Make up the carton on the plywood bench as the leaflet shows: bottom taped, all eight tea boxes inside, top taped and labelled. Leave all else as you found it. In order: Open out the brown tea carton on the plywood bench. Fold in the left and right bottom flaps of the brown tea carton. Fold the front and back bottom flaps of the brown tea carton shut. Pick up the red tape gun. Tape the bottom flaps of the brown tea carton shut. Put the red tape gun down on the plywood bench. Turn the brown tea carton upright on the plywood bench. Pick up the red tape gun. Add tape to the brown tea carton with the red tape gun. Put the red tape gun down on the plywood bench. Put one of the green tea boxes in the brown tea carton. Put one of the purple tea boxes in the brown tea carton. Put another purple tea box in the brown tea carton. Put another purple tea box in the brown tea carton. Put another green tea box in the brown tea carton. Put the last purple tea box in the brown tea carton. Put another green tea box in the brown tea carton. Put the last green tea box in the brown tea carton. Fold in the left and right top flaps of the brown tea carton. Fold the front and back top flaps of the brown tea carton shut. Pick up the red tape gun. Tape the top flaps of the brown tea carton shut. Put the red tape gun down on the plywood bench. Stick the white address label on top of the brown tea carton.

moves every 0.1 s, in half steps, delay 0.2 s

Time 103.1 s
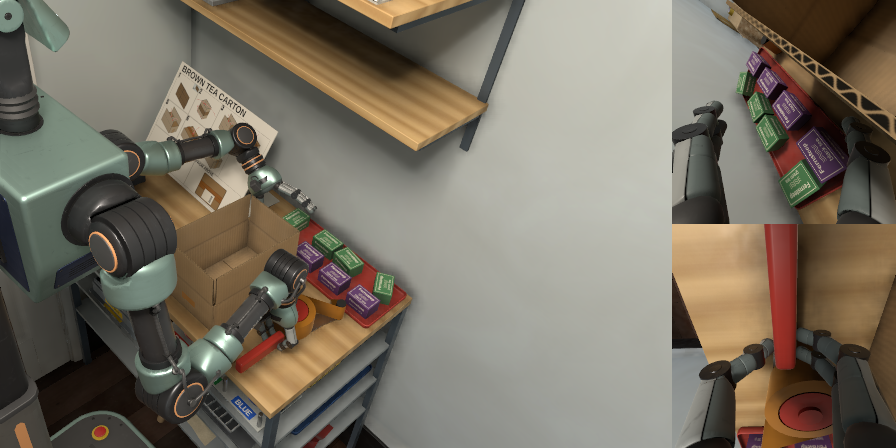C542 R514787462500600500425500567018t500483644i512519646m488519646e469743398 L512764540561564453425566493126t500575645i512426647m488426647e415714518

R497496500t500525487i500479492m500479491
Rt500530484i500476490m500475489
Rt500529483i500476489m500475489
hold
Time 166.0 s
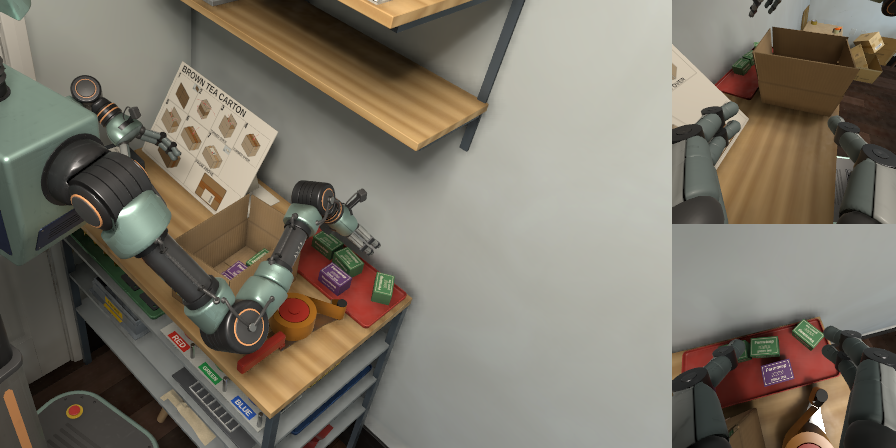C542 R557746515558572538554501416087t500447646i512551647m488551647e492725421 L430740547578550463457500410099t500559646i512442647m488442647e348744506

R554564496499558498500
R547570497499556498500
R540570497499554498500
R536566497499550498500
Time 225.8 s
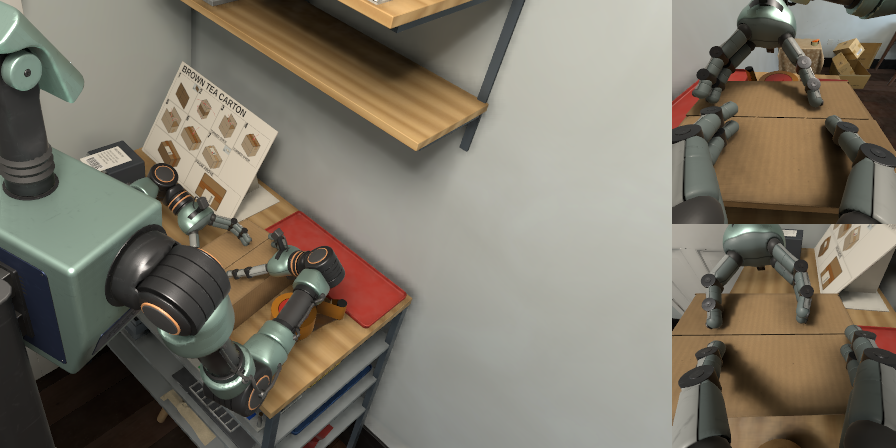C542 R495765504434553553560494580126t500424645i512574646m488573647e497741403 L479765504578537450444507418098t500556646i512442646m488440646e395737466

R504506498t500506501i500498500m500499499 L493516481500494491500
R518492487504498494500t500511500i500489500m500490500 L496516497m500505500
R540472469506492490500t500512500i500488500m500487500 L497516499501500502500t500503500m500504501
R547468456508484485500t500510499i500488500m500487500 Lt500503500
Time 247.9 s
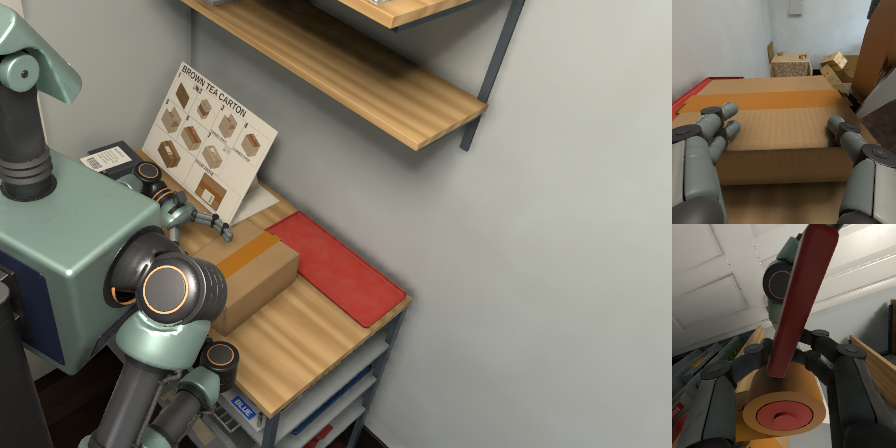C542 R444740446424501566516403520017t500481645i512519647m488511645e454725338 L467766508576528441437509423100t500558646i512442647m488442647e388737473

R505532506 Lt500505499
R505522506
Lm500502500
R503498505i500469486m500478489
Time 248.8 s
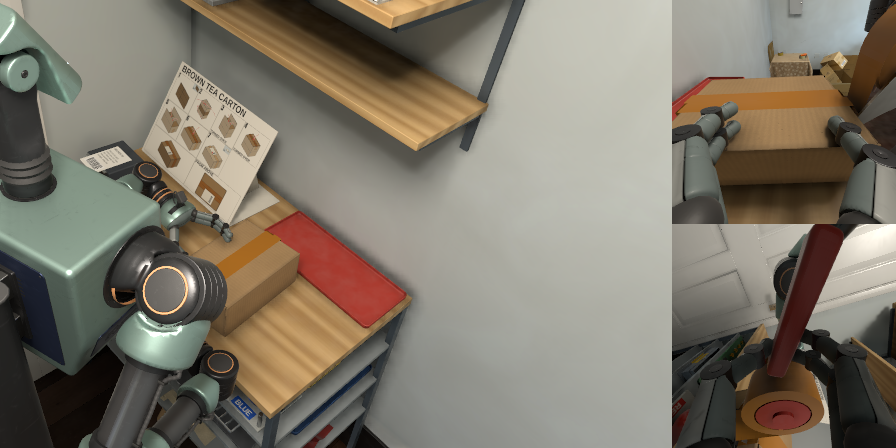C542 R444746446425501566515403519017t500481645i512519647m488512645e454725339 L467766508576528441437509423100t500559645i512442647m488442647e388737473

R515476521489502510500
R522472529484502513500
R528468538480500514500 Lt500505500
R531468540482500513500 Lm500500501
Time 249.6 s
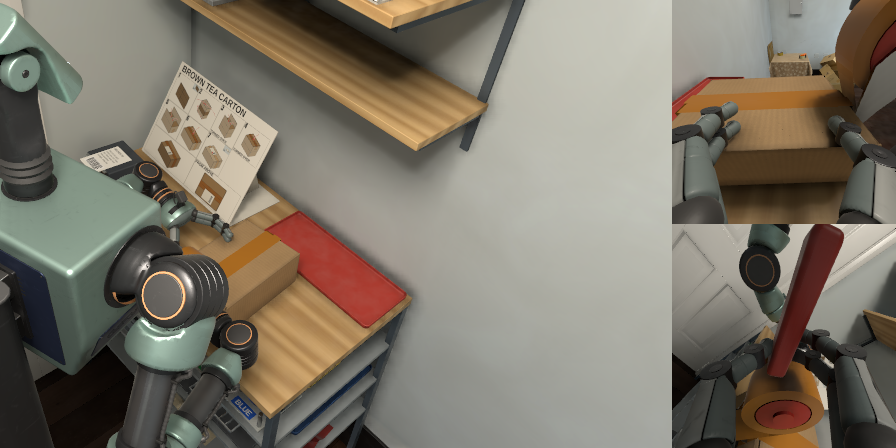C542 R452736457424503565534417544017t500481645i512519647m488512645e464733346 L468766508576528441437508423100t500559646i512442647m488442646e388736473

R496512444501502502500
R507510429501500502500 Lt500505499
R521508427501500502500
R537504435
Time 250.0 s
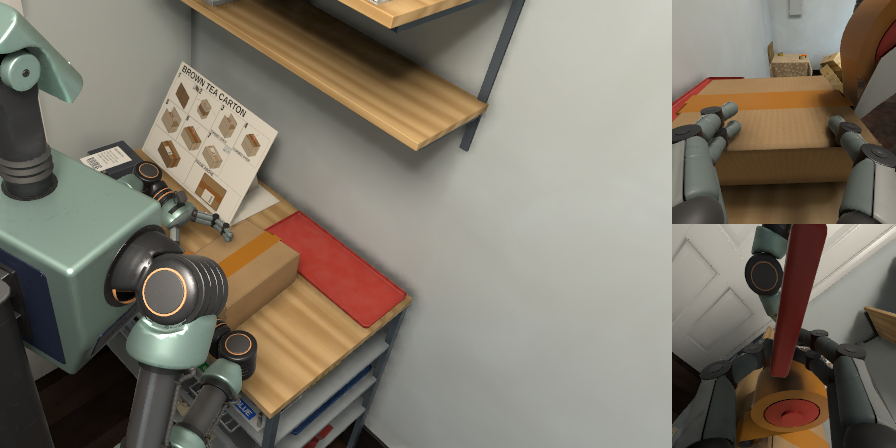C542 R451738449424503565536419545016t500482645i512518647m488512645e468729339 L468766508576528441437508423100t500560646i512442647m488443647e388737473

R546502444
R535500467 Lm500499500
R514500488 Lt500505499
hold
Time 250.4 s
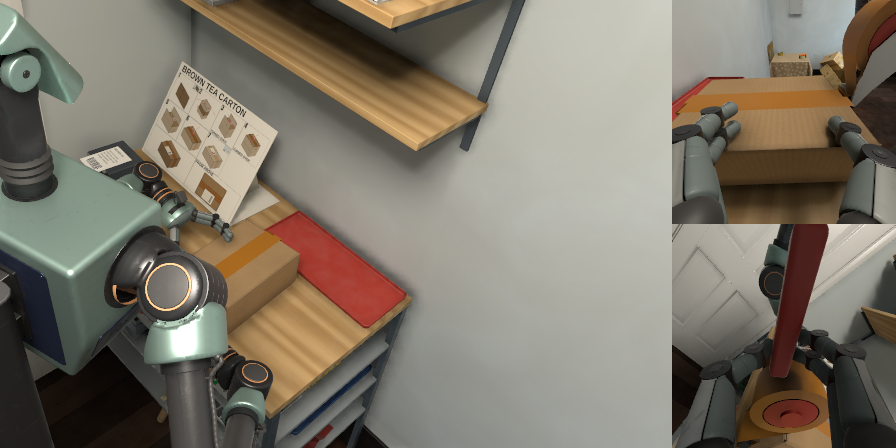C542 R460739436424503565536419546016t500482645i512517647m488512645e495712325 L468766508576528441437508423100t500559646i512442647m488443647e388736473

R496496500 Lt500504499
hold
Lt500504499
hold
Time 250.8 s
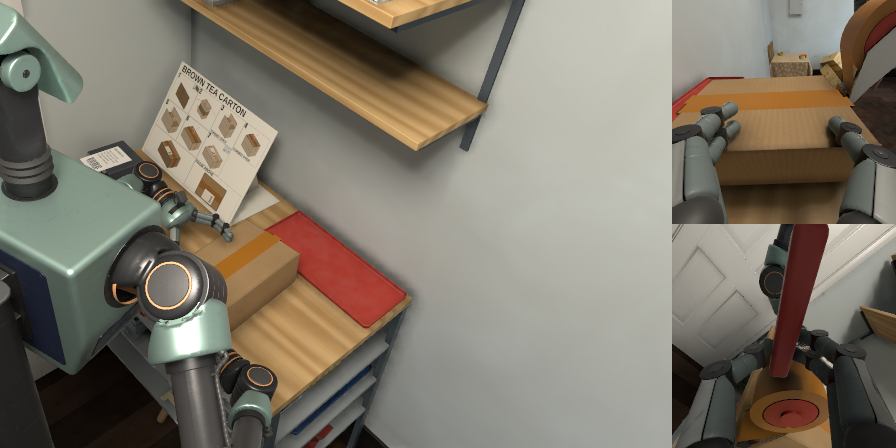C542 R461739436424502565537419545016t500482645i512518647m488512645e500708324 L468766508576528441437508423100t500559645i512442647m488442647e388737473

hold
hold
R496498502
hold
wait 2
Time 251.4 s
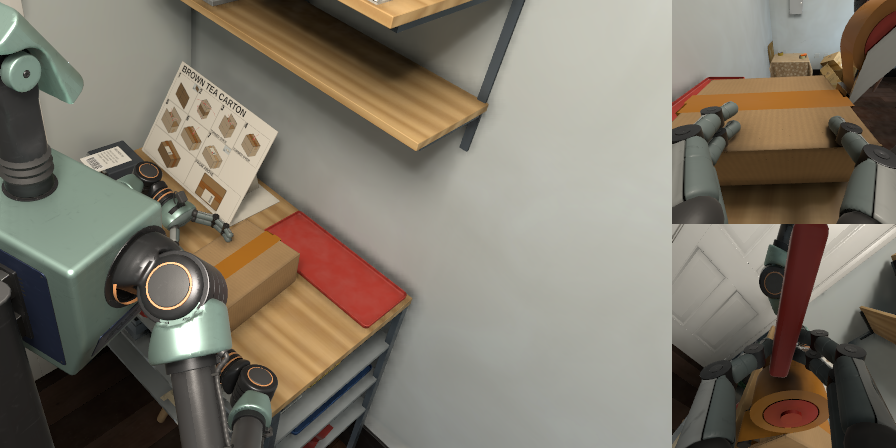C542 R461739435424502565537419545016t500482645i512518647m488512645e500709324 L468766508576528441437508423100t500559645i512442647m488442647e388737473

R522510478504494496500 L470498515500496500500t500496500i500506500m500505500
R548520458507488492500 L441482534496490500500t500488500i500512500m500511500
R566524462505486493500 L432476543490484498500i500512500m500512500
R571516480504490496500 L437484540483478497500t500490500i500512500m500512500
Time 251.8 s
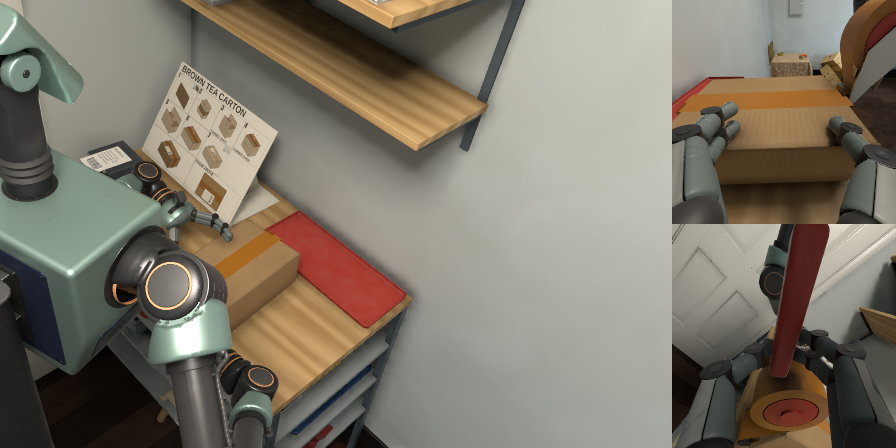C542 R462740434423502564535418545016t500482645i512517646m488512646e504706324 L466766509576528442438508422100t500560645i512443647m488442647e386737473

R575508498501494497500m500479490 L436494537477474498500t500495500i500512500m500512500
R576504513499496498500 L435498535474474497500t500496500i500512500m500512500
R576502527497498499500 L437500534474474497500t500495500i500512500m500512500
R572498537496498496500 L437500536474472497500t500492500i500512500m500512500
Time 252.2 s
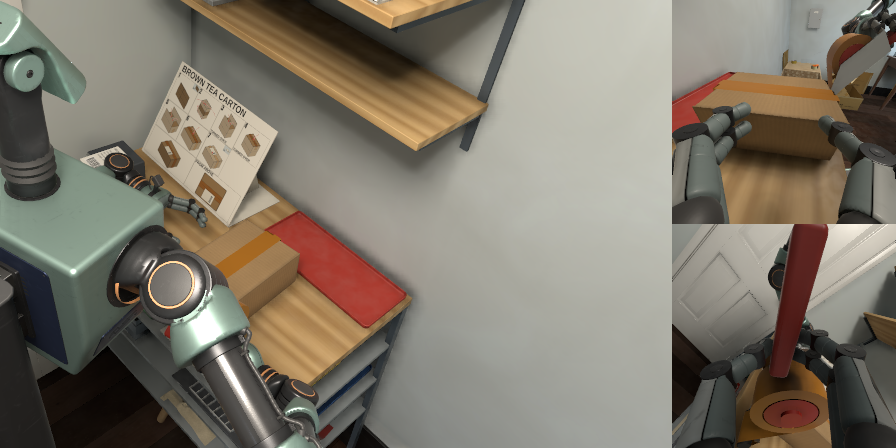C542 R478745429419504558529417547016t500482645i512518647m488512645e527694332 L452762519585521451450498413073t500547645i512458646m488457647e373738475

R563494549493498490500 L440498537474472497500t500490500i500512500m500512500
R556490559489498487500 L439500535474472497500t500488500i500511500m500512500
R551488566487500484500 L439500535474472497500t500488500i500505500m500505500
R549488567487500484500 L439500535474472497500t500488500i500504500m500505500
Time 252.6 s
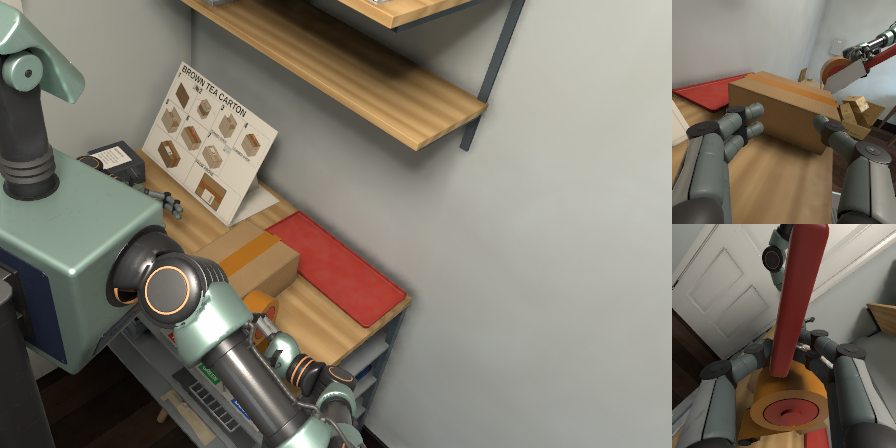C542 R493745437417510555525418552016t500482645i512517647m488512645e533695339 L439762527593512466468481407051t500539645i512472647m488471647e360738473

R550488569487500484500 L439498535474472497500t500498500i500501500m500502500
R550488569487500482500 L441498534475472499500t500488497i500512497m500513497
R551486571487500482500 L443498533475472499500t500497500i500501500m500501500
R549488567487500484500 L446500531474474497500t500496500
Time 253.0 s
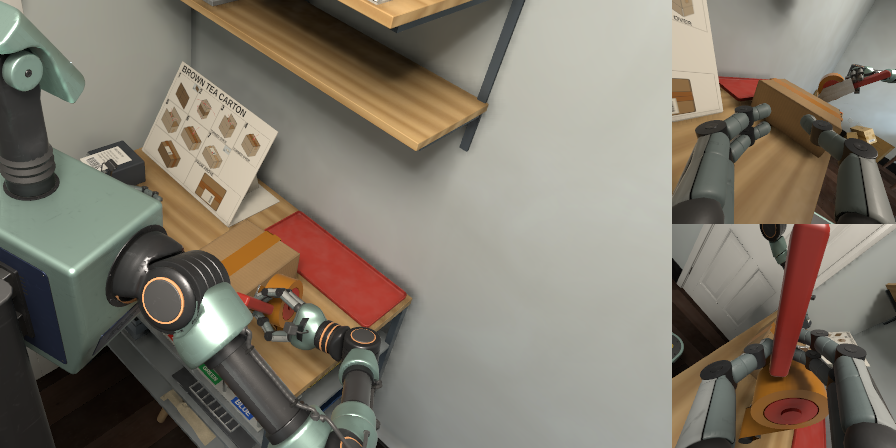C542 R505743451418524553516422561016t500482645i512517646m488512646e534705347 L427762535599506484487463408032t500527645i512478647m488478647e349736471

R547490568487500482500i500471485m500480491 L447504529474472497500
R542494562488498481500 L451506527474472497500t500500501
R528508546490496480500 L455506522474472497500
R513524531493494477500 L459506521474472497500
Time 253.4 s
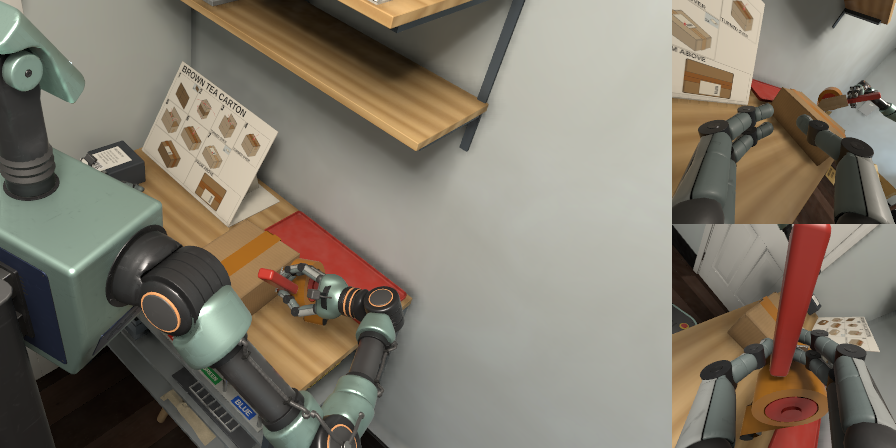C542 R516742466422540548506428569016t500482645i512517646m488513646e532719364 L415762543600504504505446416026t500523645i512480646m488480647e339734468

R495538512495490473500 L460506518475472499500
R483546497497488472500 L460506518477472498500
R478542491499486471500 L461506520477472498500
R478534491499486471500 L462506522475472499500
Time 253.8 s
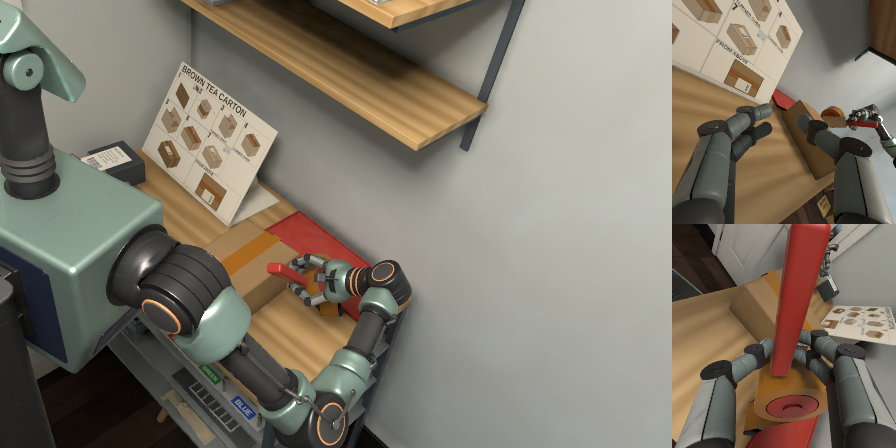C542 R520748474427555541491434574016t500482645i512517646m488513646e528726379 L406764549597505523521431431026t500523646i512479646m488479647e331732463

R479528490499486471500 L462506522474472497500
R481524489497488472500 L463508521474472497500
R486524489497488472500 L463506521475474499500
R485528487497486472500 L462506522475474499500
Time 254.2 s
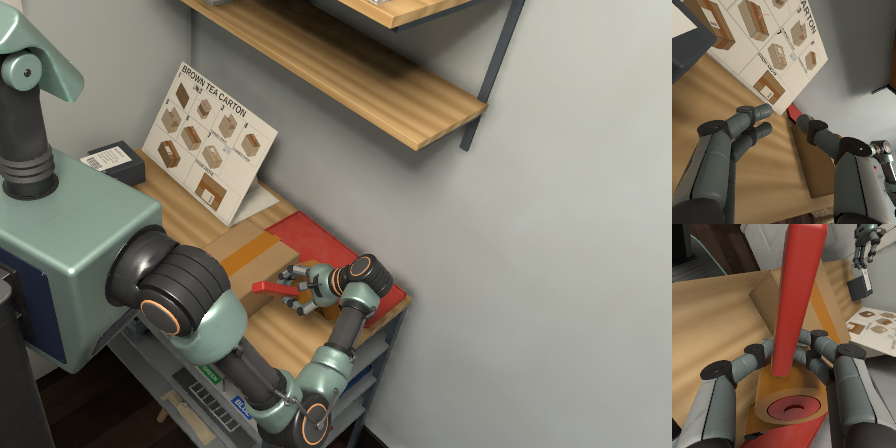C542 R515757472436570533470439573016t500482645i512517646m488513646e522731381 L398766554590511542532419451026t500523646i512479646m488479647e325729459

R487530487496486475500 L462506522475472499500
R487530487496486475500 L463506521475472499500
R488530486497486472500 L463506521475472499500
R490530485497488472500 L464508522477472498500
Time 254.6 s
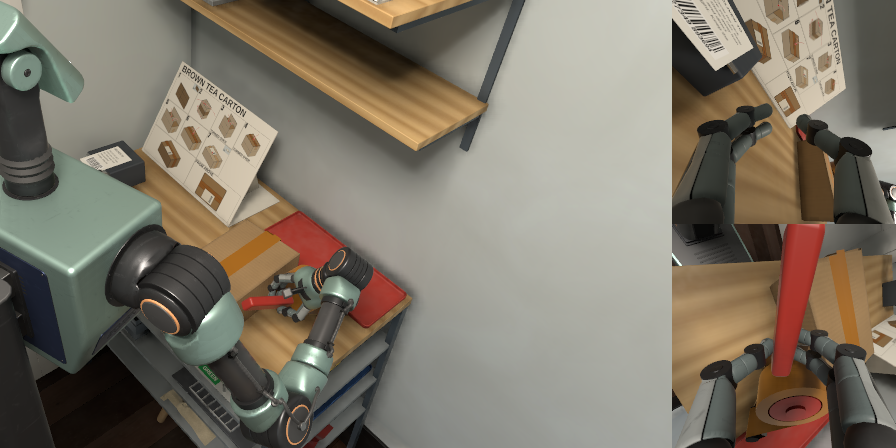C542 R513763470449582525452449571016t500482645i512517646m488513646e515736384 L389768560581519556539412474026t500523646i512479646m488479647e320725457

R492530484498488474500 L465510524474472497500
R494530483496486475500 L468512525475472499500
R496530484496488475500 L471510526477474498500
R497526486498488479500 L474510524479476497500
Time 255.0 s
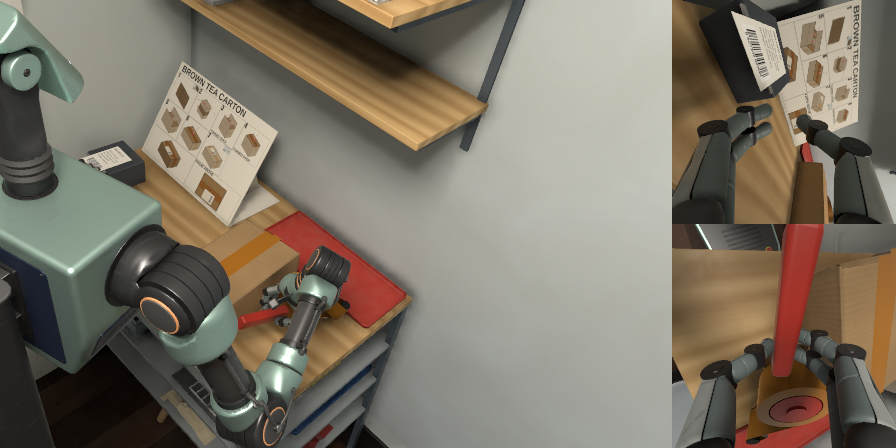C542 R511771467465592519436462566016t500482645i512517646m488513646e504740385 L381771565568530566540409500026t500523646i512479646m488479647e316722457

R499524485498490479500 L473512522479478499500
R499524485496490479500 L474510520479478499500
R499524485497490481500 L474510520479478499500
R501526484497490481500 L482506513487486500500
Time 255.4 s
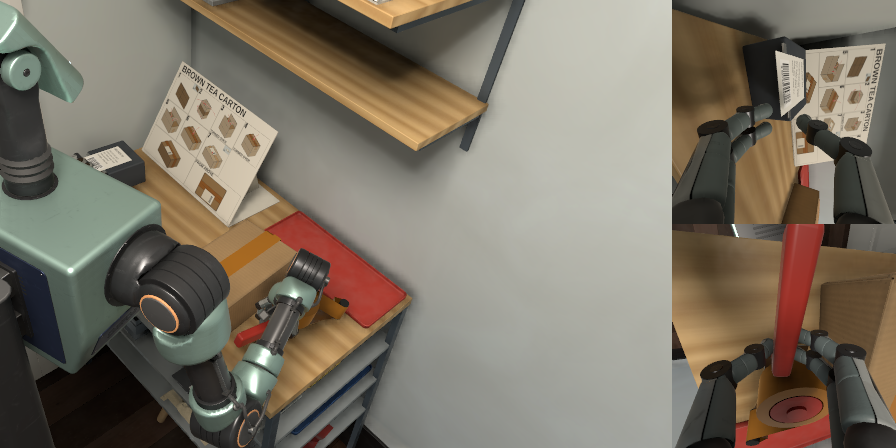C542 R511777464480597514425475561016t500482645i512517646m488514646e493744385 L375774571556541572538410522026t500523646i512479646m488479647e316722459

R504526485498490479500
R503524483498488479500
R503524483496490479500t500527487i500476489m500482492
R502516490496494488500t500511496i500490496m500493497
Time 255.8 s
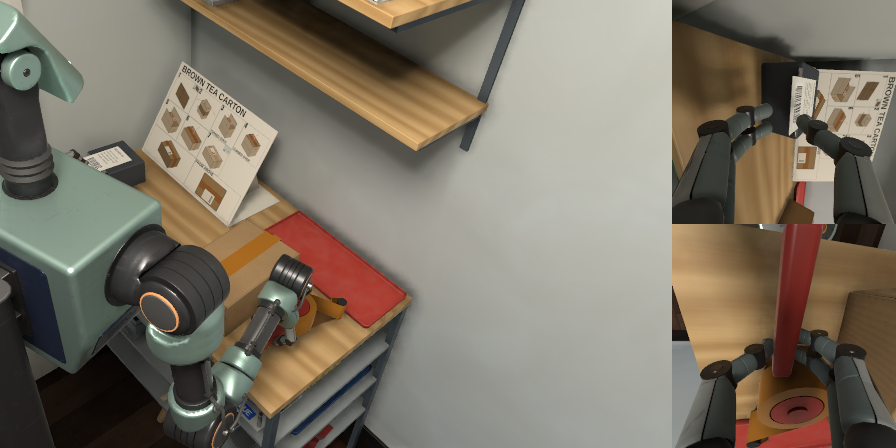C542 R511783461494599511417489555016t500483645i512517646m488514646e482745385 L371776575549548573535413534026t500523646i512479646m488479647e317721461

Rt500499500i500501500m500501500
R501500497500500500500t500498500i500502500m500502501
Rt500498500i500503500m500504501
Rt500497499i500504500m500504500
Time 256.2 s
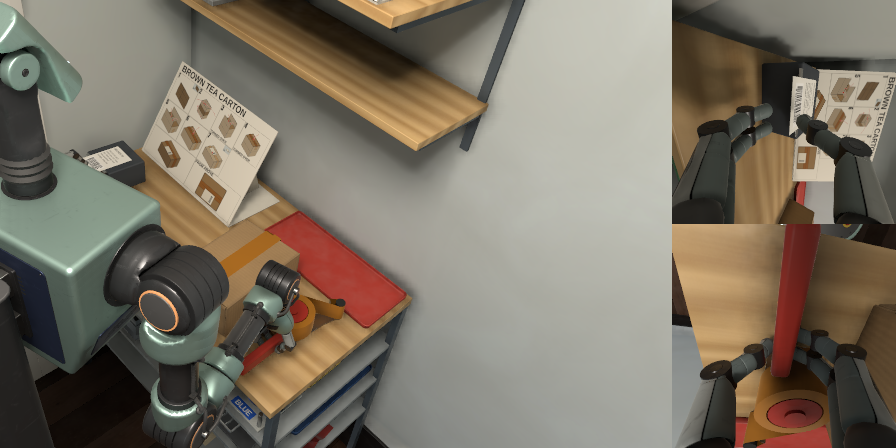C542 R512787459503600509414498551017t500481645i512518647m488514646e476745384 L371776574549548573535413534026t500523646i512479646m488479647e317721461

R501498497t500493500i500506500m500510500
Rt500495500i500504500m500508500
hold
hold
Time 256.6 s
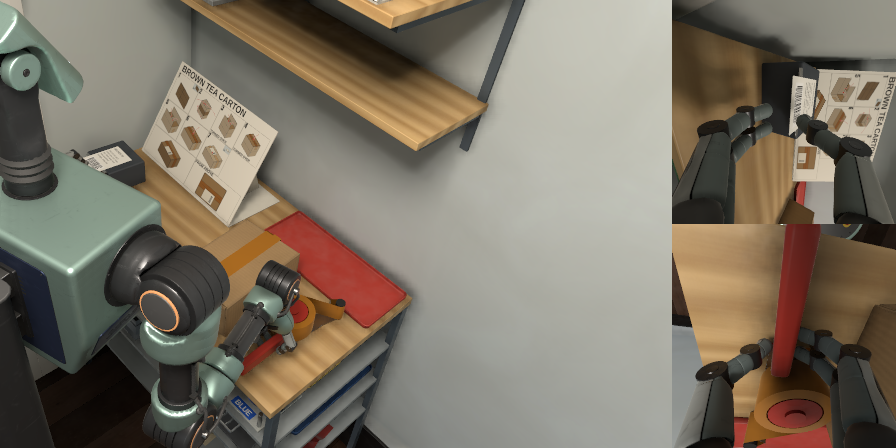C542 R512787459503600509414498551027t500477645i512523647m488519647e476745384 L371776574549548573535413534026t500523646i512479646m488479647e317721461

hold
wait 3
R503498496 L503496496
R504498496
hold
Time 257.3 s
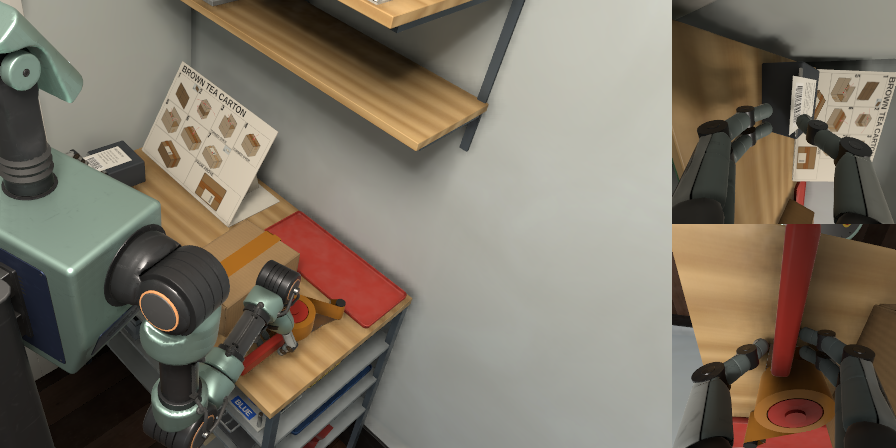C542 R512787459503600509414498551034t500474645i512525647m488525647e476745384 L371776574549548573535413534026t500523646i512479646m488479647e317721461

hold
hold
R502474499503504505500t500492500i500508500m500507500 L503498501t500497499i500502499m500503499
R507450501504510513500t500487500i500513500m500513500 L504498503501500497500t500486495i500510497m500511497
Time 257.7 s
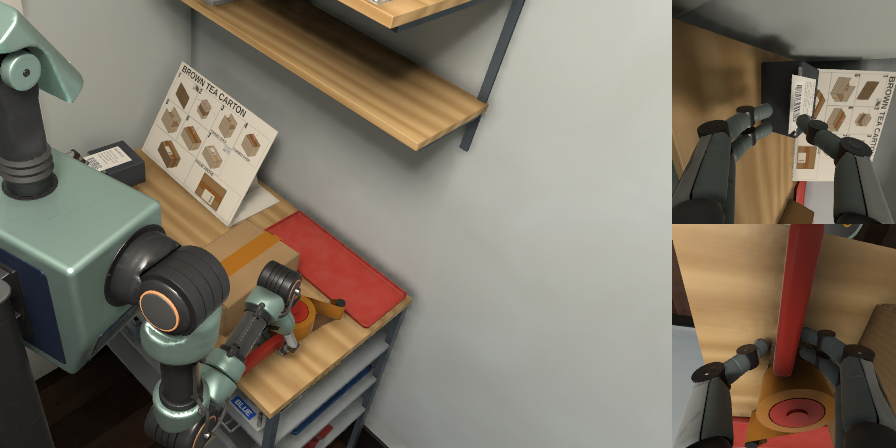C542 R512787459503600509414498551034t500474645i512525647m488525647e476745384 L372775574549548573535413534026t500523646i512479646m488479647e317721461

R513448504506514521500 L503498505t500495498i500503499m500504499
R513460504508518525500 L504498507504500498500t500485494i500511496m500512496
R515464504509518527500 L502498508504500498500t500505503i500497502m500496502
R514460502512514528500 L501498506
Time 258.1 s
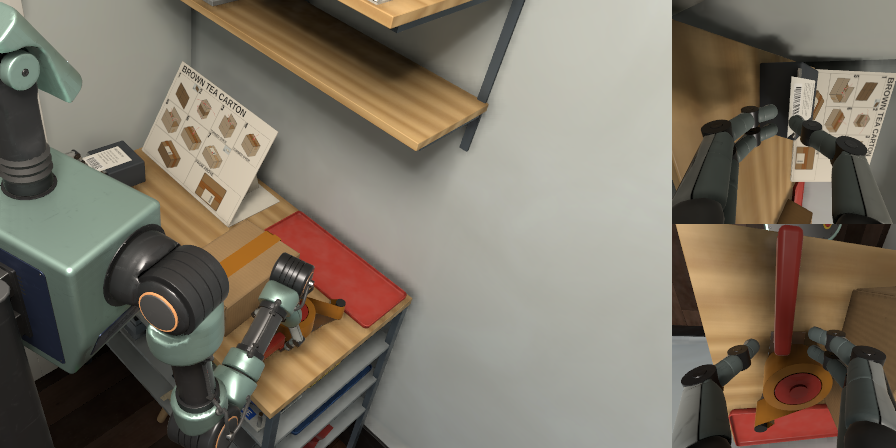C542 R514778460493599512419487557056t500463645i512536647m488536647e486745383 L372776576550547573534412533012t500514643i512485645m488486645e318722462

R513452498516510528500 L499498507501500497500
R508446494518506527500 L500498509503500496500
R506442490521502528500 L502498508m500499500
R507444492521500525500 L502500508502500499500t500499500i500501500m500501500
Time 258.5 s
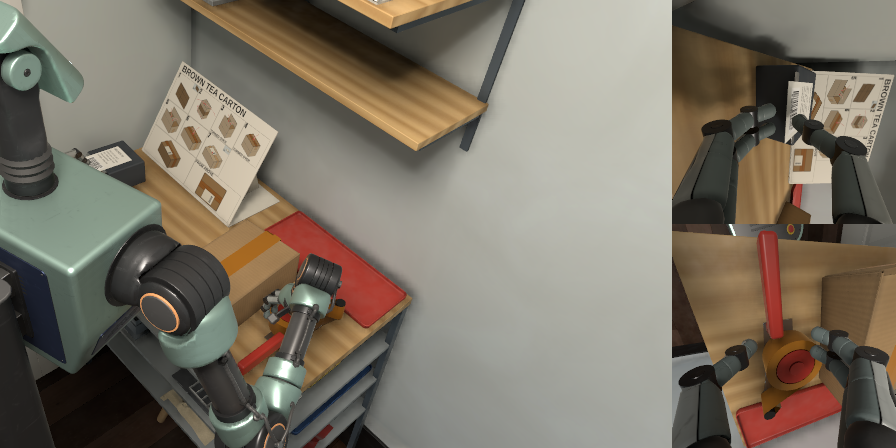C542 R516771461478595521428469563059t500461645i512537647m488538647e506739376 L372776578551545574532411532018t500518645i512483646m488483647e320723463

R504462494515500517500 L509498513t500495499i500504499m500504499
L518498518t500499500i500501500m500501500
L513500513i500501500m500501500
hold
